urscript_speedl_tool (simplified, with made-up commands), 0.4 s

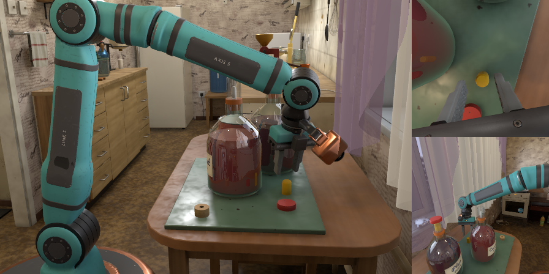R 202 357 989, -8 97 24, 95 0 32, 42. Camera 442, -1 26 97, 100 3 0

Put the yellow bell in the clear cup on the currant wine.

speedl(in_tool([-0.013, 0.002, 0.035, 0.00, 0.00, 0.00]), a=5)
rq_move(157)
